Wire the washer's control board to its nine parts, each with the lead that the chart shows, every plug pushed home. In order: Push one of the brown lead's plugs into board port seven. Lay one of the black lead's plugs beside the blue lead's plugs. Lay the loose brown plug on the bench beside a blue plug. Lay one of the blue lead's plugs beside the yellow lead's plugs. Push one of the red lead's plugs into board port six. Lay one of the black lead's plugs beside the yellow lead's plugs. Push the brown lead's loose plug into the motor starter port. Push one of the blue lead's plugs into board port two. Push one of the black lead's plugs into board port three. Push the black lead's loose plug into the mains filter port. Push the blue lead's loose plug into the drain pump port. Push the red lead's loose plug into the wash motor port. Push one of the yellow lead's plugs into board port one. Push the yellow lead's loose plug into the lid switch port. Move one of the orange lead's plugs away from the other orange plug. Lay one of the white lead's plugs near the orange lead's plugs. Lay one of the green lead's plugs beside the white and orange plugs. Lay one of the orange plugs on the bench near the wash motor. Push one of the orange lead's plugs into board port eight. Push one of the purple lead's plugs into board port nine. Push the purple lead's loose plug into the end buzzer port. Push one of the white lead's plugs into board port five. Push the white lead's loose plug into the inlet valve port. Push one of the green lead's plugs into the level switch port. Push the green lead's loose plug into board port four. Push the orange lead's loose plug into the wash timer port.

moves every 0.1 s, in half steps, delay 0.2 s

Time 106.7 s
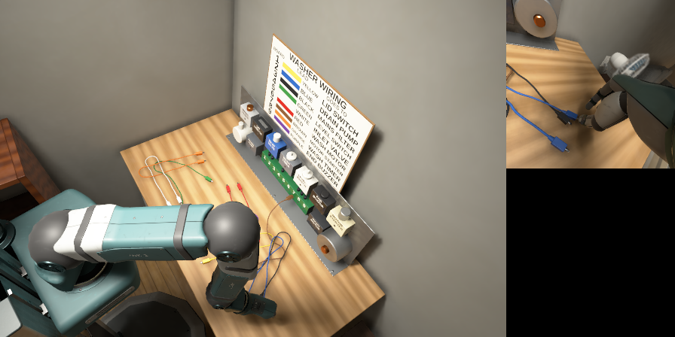C553 R523770320507598519594500467007t515531624i515561625m506544574e497632316

R508516497t499500500i500501500m500500501
R516504494t499499501i499503501
R519498493
R519498493500502500500
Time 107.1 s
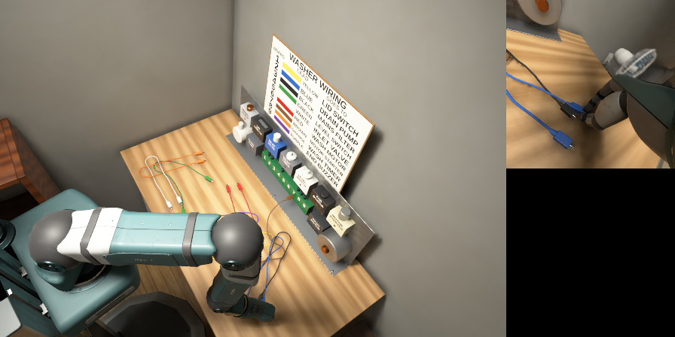C553 R524778320507598519594499467000t515535623i516557624m507544573e499639315

R519500493i500501500
R518498495t500495500i499506500
R510482498t500491500i499508500
R502466501t501493500i500506500
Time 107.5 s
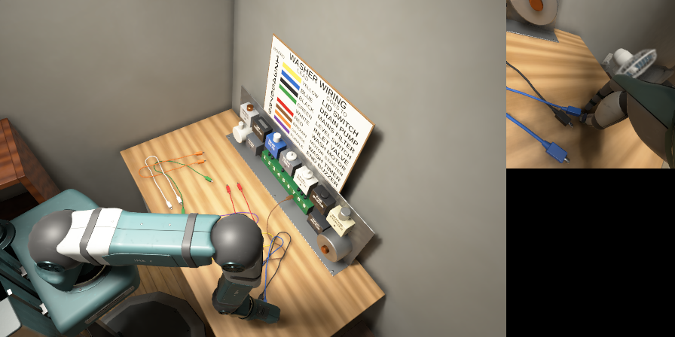C553 R527778318507598519594499466004t515533625i516560625m507544574e499639315

R496448503t500497500i500503500
R495438506500498500500
R493432510
R490434511
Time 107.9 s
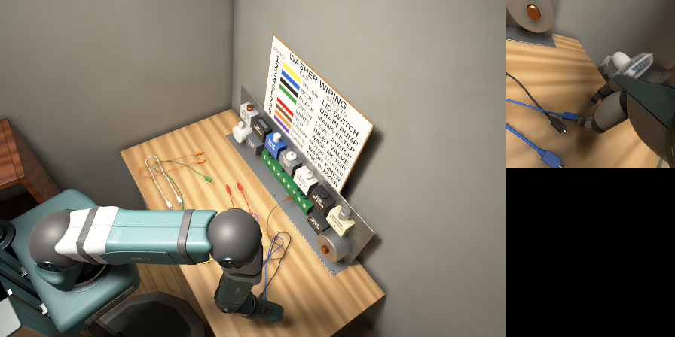C553 R528769318507598519594499467015t515525625i515567625m507544574e496629315

R491446509500498500500
R495462506
R498480504
hold
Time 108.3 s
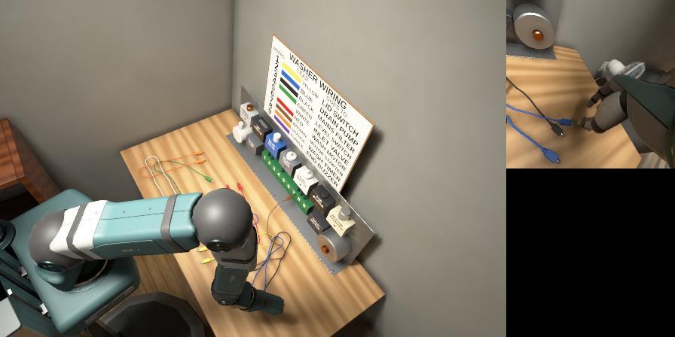C553 R527757320507598519595499468015t515525625i515567625m507544574e492618317

hold
hold
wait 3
R501518507492490503500t500504499i500498499
R500538513487478505500t501509498i501493498m500500498
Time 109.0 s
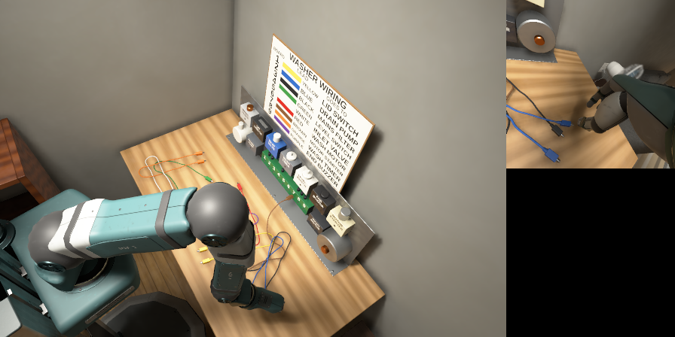C553 R527755321507598519595499468015t515525625i515567625m507544574e491617317

R501558521480468506500t500504500i500498500m499500500
R502568523478464505500t501507499i501495499m500500498
R500568518485474504500t501510497i501490497m500500497
R500560509493488501500t499497501i499503501m500500501
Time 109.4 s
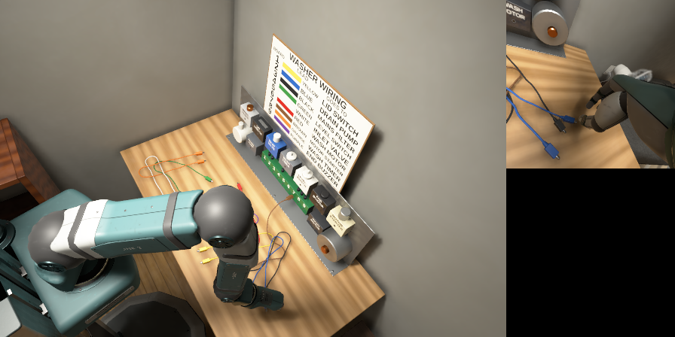C553 R527765323501600509599500485007t515531624i516564625m506544574e496626320

R500546504t499493502i499505502m500500502
R499532502498498499500t499498502i499503502
R500516500t500504501i500497501m500500501
R500506500500500500500t500506500i500496500
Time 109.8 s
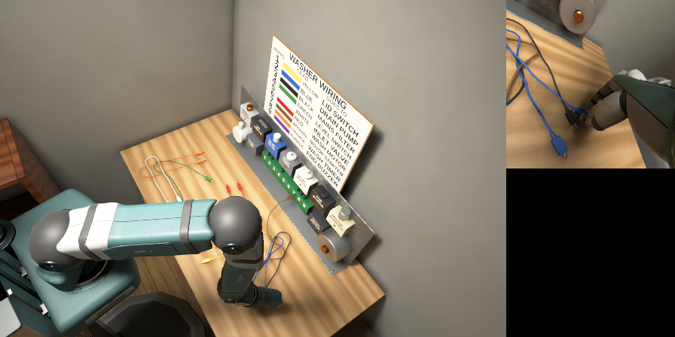C553 R527775325500600504600501494006t515532624i515563625m506544573e498635321

Rt500506500i501495500
Ri500498500
Rt501506498i501494498m500500499
Rt501512495i502488495m500500497
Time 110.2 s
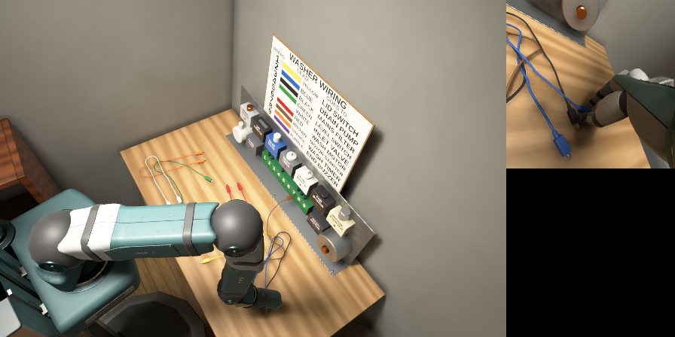C553 R527777325500600503600501495001t515536625i516560626m506544574e499637321

Rt502516494i503484494
Rm500500497
Rm500500497
Rm500500497
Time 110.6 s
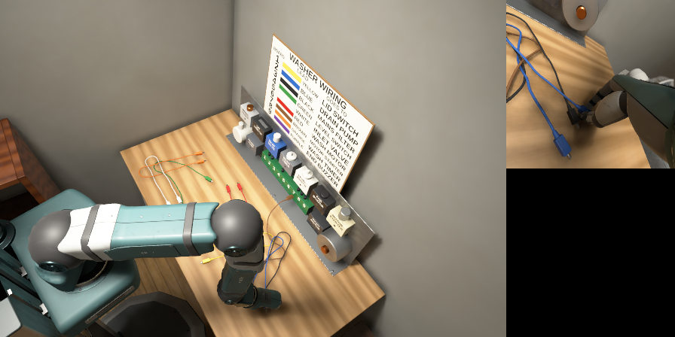C553 R527778325500600503600501495000t515537624i516559625m506544571e499637321

Rm500500497
hold
Rm500500497
hold
R500496500502502501500m500500497
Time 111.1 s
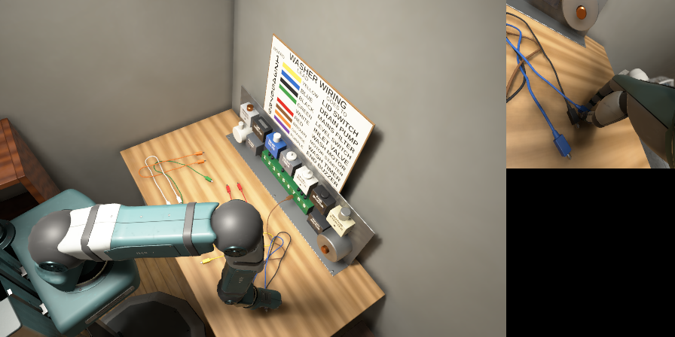C553 R527778325500600503600501495000t515537624i516559625m507544567e499637321

R500482500507510503500
R499462502514522507500m500501498
R498440510524534509500
R492424521531544514500
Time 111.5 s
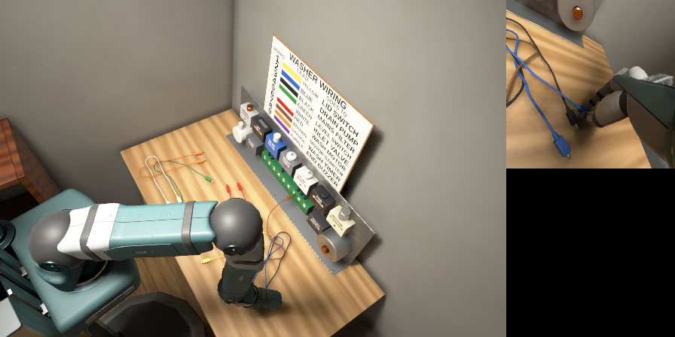C553 R527774325498600509599503487000t515537624i516559625m507544564e498632321

R486416531534548518500
R482412538534552518500
R479414541533554520500
R474422545532554522500
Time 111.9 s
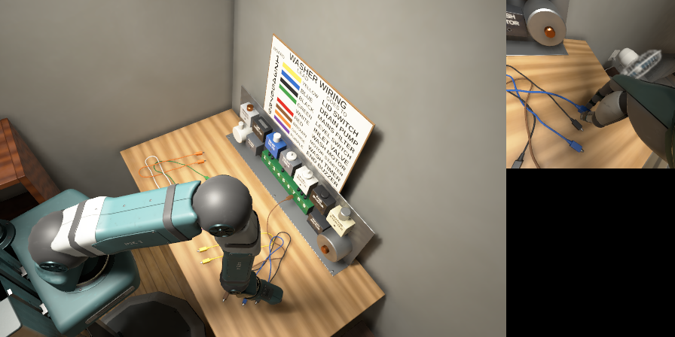C553 R524759331494595530590518461000t515538624i516559625m507545563e493619322

R459444554529554523500
R447466561528554524500
R437480568526556525500
R433486572522556528500
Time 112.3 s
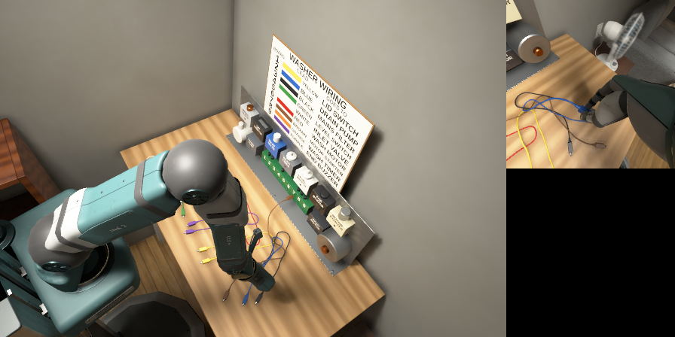C553 R517744341497585553565541436000t515538624i516559625m507545563e483603327

R436500576518556528500
R444518577513558528500
R458548575510556527500
R475574572504554524500
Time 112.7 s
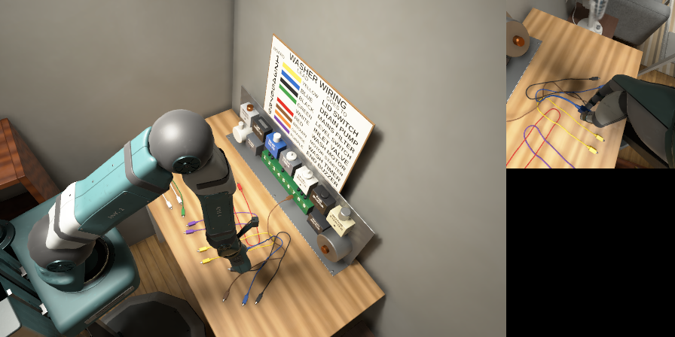C553 R505743356507576564526561425000t515538624i516559625m507545563e477599338

R481586568501554522500
R480586566497554521500
R465582561493550519500
R453576553491542515500
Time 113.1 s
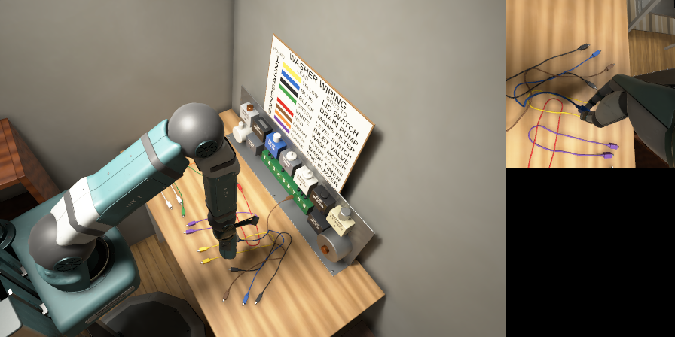C553 R499758371519577561484563424000t515538624i517559625m507545563e480610354

R446560541490530511500
R446544530492520507500
R452528522494510504500t503515495m500500499
R462518515496504503500
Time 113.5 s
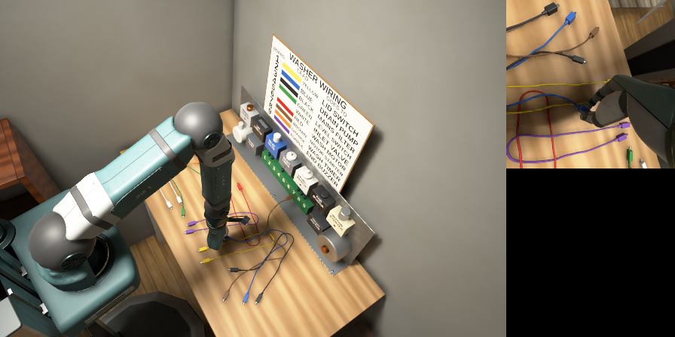C553 R490773381526583549458556428000t515538624i517559625m507545563e478624370

R479508508
Rt502511496i501489496
Rt500504499i500496499
Rt500499500i500501500
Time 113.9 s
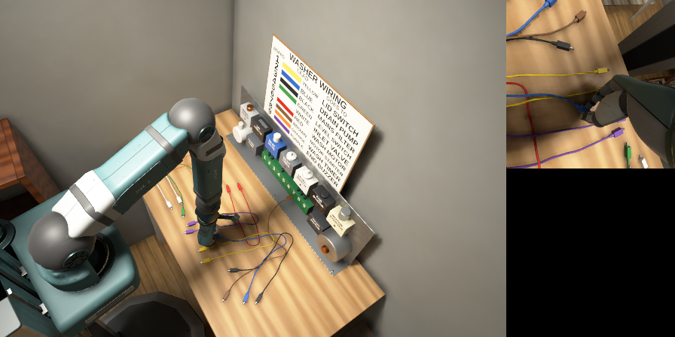C553 R483776384526584547455554429000t516537624i516559625m507545563e474628377

Rt499497500i500503500
R500500500t500495500i500505500
Rt500492500i500506500m500498504
Rt499494500i499503500m500499507
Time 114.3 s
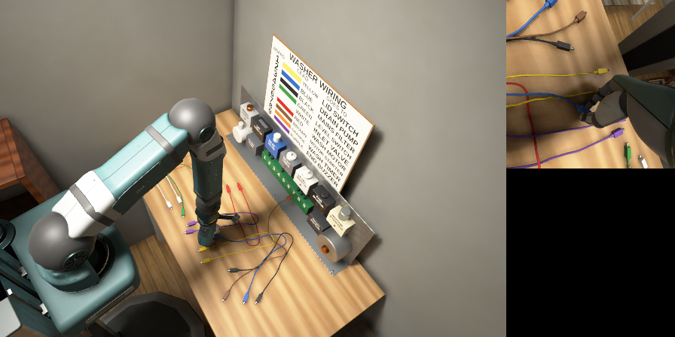C553 R483776384526584547455554429005t516534625i516562625m507545562e474628377

Rt499497500i499503500m500499505
hold
Ri499503501m500500502
Ri499504501
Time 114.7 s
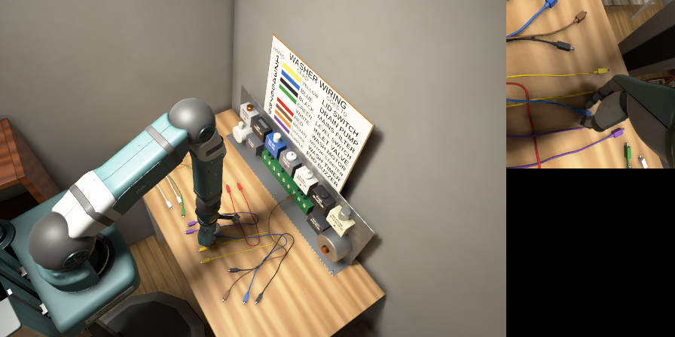C553 R483776383526584547455554429010t515528625i515564625m507543570e474628377

Rm500500502
Rm500500502
R500498500t500497500i499508501m500500502
R500480500i499509501m500500502
R500456500m499500502
R500428500i500500499m499500502
R503412504503494499500i500496500
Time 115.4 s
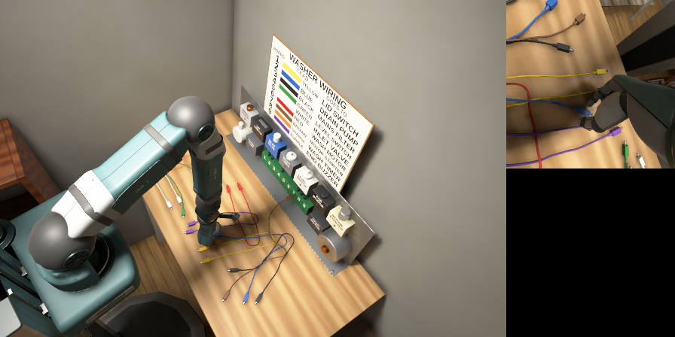C553 R483773384526584547455554429016t515526625i515572626m507543572e474627377

R509422518507476494500i500496500
R519440531511454490500i500497500
R523464540513442486500
R525482545515438483500
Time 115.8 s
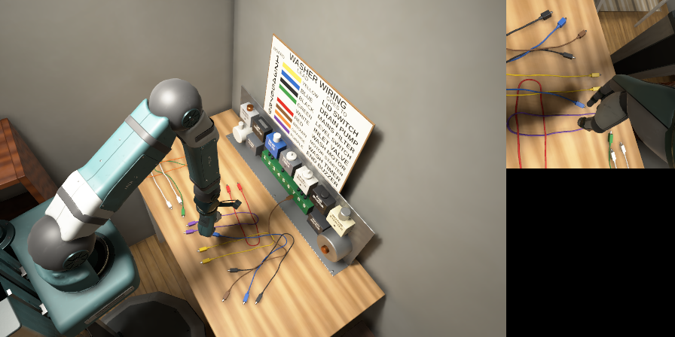C553 R484757386523582552465557426016t515526625i515569626m506543574e469612372

R526490548514436480500
R526490548510436478500
R524490547508436477500
R524490547507436475500
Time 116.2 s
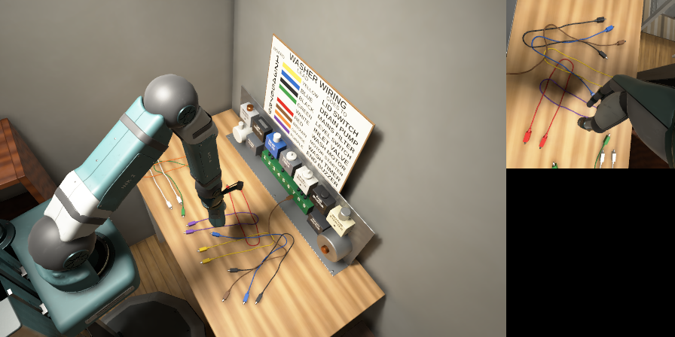C553 R489752396505575566508566425015t515526625i515568626m506543574e467608370

R524490547506438472500
R524490549505438471500
R524488549503438470500
R523488550499438469500
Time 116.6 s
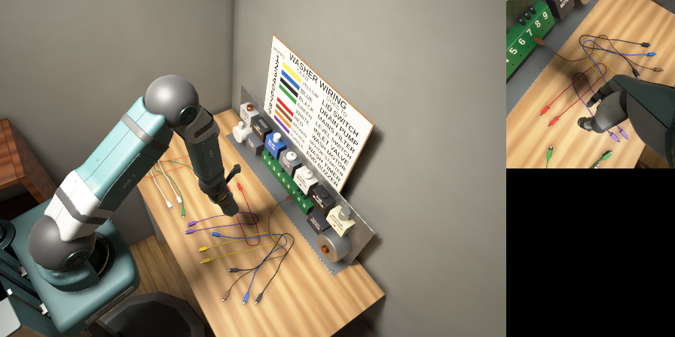C553 R493750406487572568551564442015t515526625i515568626m506543574e467609371

R521488550499440469500
R521488550498442466500
R521488550497442463500
R519488549495444463500
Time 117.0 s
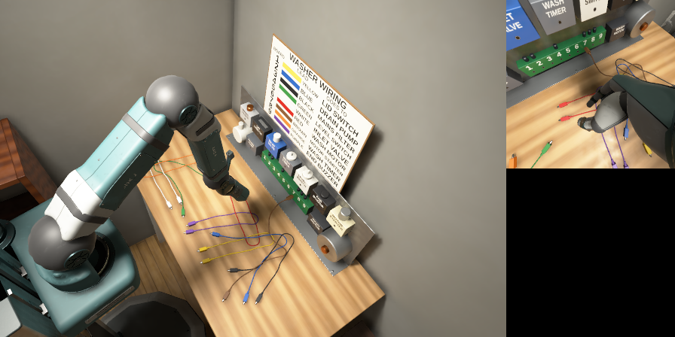C553 R498748417475578557586545477015t515526625i515568626m506543574e467611373

R518486551494444462500
R516488550492446461500
R515494547492450461500
R515504543493456463500
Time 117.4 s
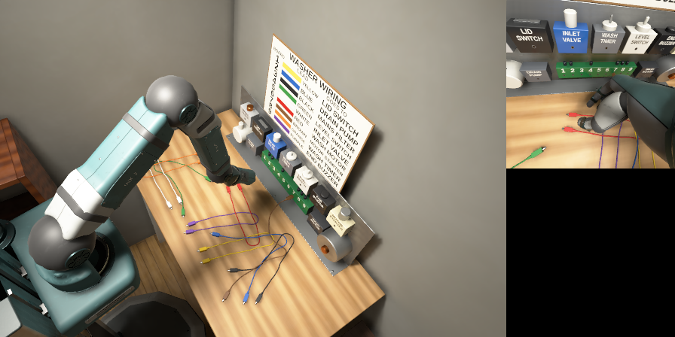C553 R503745427477587543597519514015t515526625i515568626m506543574e466613375

R511520529495468473500
R504530515498484486500
R499522506501494494500
R499510502
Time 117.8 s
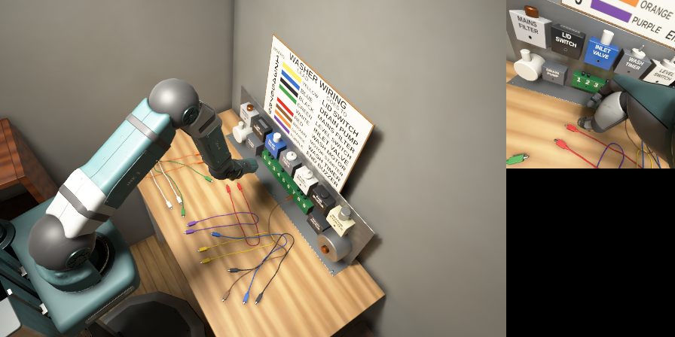C553 R505748433485593534593502536015t515526625i515568626m506543574e466617378

hold
R501500498
hold
hold
hold
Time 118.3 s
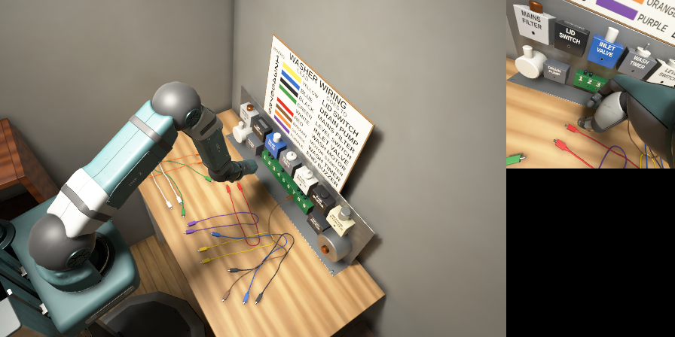C553 R505750433486593535593500537015t515526625i515568626m506543574e467620379

R499516502498498499500
R497536505
R498558510498496499500
R497570512496494498500
R496570509496494498500
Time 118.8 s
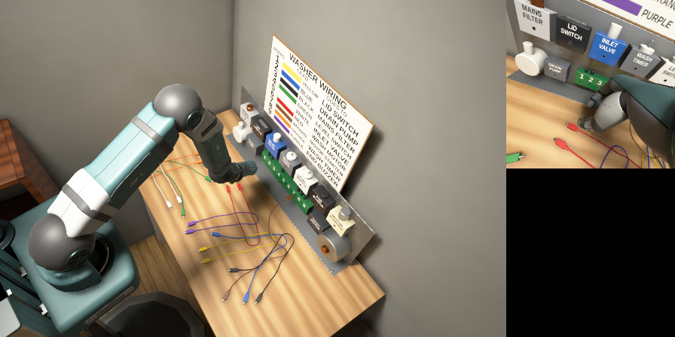C553 R505754434486593534592500538015t515526625i515568626m506543574e468623380

R497564507498496499500
R498558504
R499550502
R500538500
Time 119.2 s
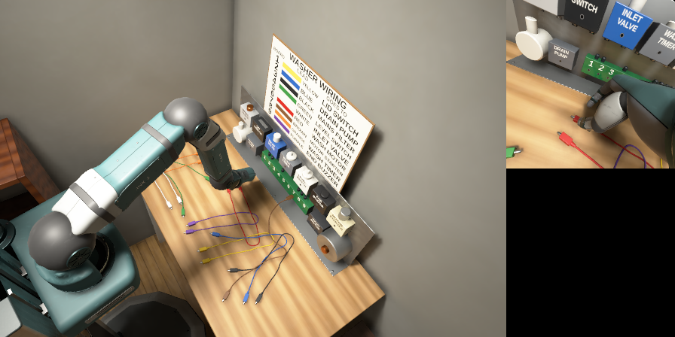C553 R504768436485594531591500541015t515526625i515568626m506543574e470636384

R501526498
R501512498
hold
hold
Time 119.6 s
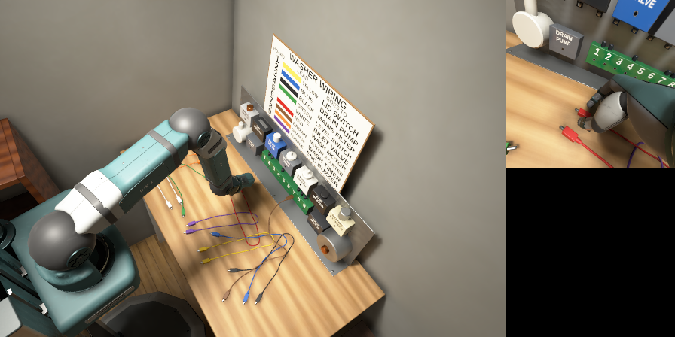C553 R504776436485594531591500542015t515526625i515568626m506543574e471644386

Rt500506500i500494500
hold
Rt500506500i500494500
Rt500505500i501493500
Rt500505500i501494500
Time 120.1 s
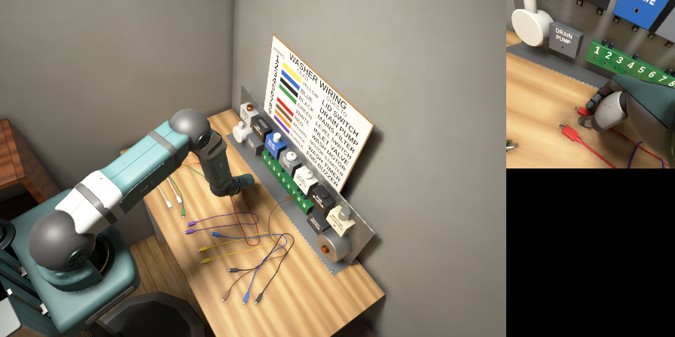C553 R504777436485594531591500542008t515530625i515563626m506543574e471644386

Rt500505500i501493500
Rt500502499i500497499
Rt501507497i501492497m500500499
Rt501513495i502487494m501500497
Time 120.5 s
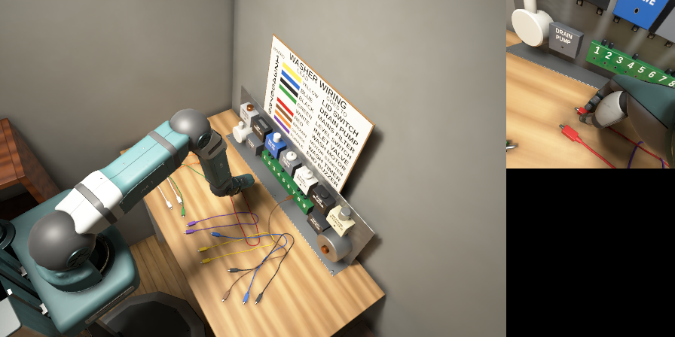C553 R504777436485594531591500542002t515534625i516558626m506543574e471644386

Rt502517494i503485494
Rm500500497
Rm500500497
Rm500500497
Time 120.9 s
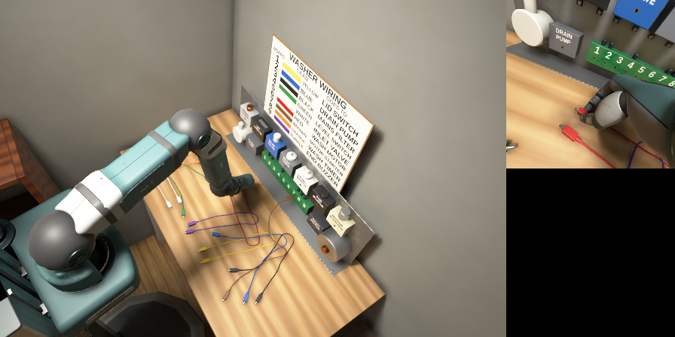C553 R504777436485594531591500542000t515535624i517556625m507543571e471644386

Rm500500497
hold
Rm500500497
hold
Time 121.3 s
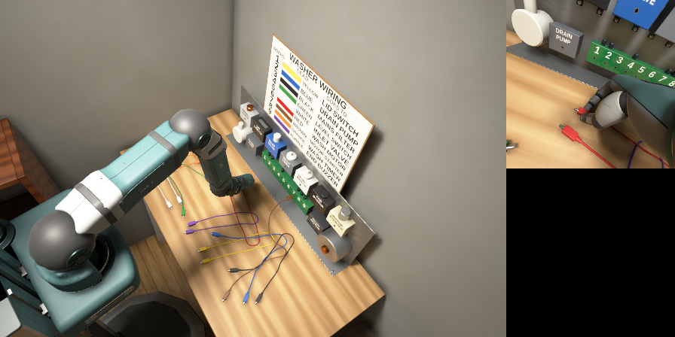C553 R504777436485594531591500542000t515535624i517556625m506543567e471644386

Rt502514496i501487495m500500497
R500502500504504502500t502511496i500489496m500501498
R501502498509510504500t502509497i500491497
R502502496515518505500t502508498i501492498m500501499
R500504496521522508500i501493498
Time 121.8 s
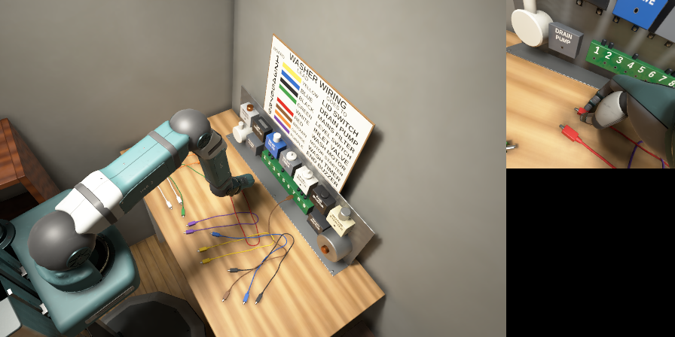C553 R504777436485593533592500540000t515535624i516557625m506544564e471645386

R500504496525524507500t502507498i501493498
R500504496525522507500i501494498
R500504496528522506500t501506499m500500501
R501506494529520505500
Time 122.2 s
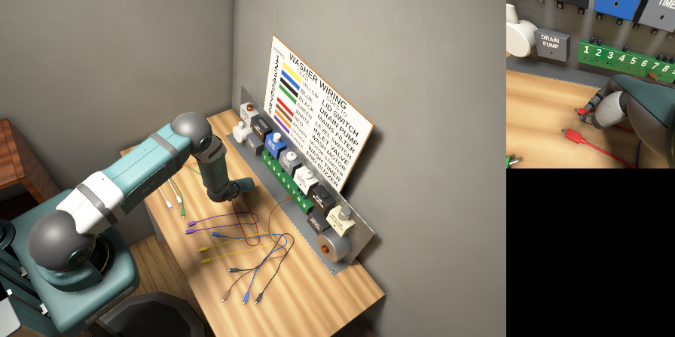C553 R504777436487586549597500525001t515535624i516557626m507545563e472648386

R501506494529518505500m500500502
R500506496530518503500t501506498
R502506496532516502500i501495498
R502506496532514502500
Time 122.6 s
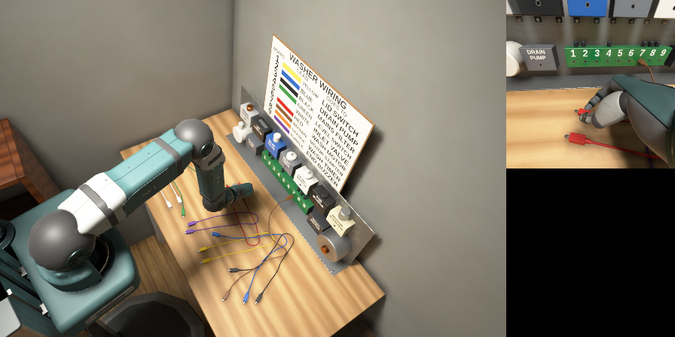C553 R505777436492574567599500511002t516535625i516557626m507545564e472655386

R500508496526512501500
R501508498520508500500t500505499m500499501
R501508498511504501500
R501506498
